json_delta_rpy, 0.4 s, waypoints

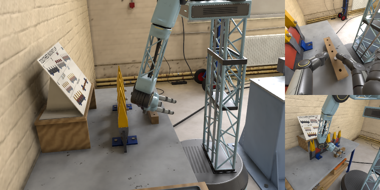R 376 247 103, -16 -86 -49, -96 25 -14, 21, tips 0 -24 176, 30 125 157, 0 21 178, -30 123 159. Camera 425 1503 660, -1 -93 -37, -100 2 -4

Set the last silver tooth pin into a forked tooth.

{"arm": {"position": {"x": -11.2, "y": -8.5, "z": -7.5}, "rotation": {"roll": -5.8, "pitch": 6.8, "yaw": 0.8}, "thumb": {"thumb_x": 0.0, "thumb_y": -0.3, "thumb_z": 0.3}, "index": {"index_x": 0.0, "index_y": 0.1, "index_z": -0.1}, "ring": {"ring_x": 0.0, "ring_y": 2.6, "ring_z": -2.5}}}
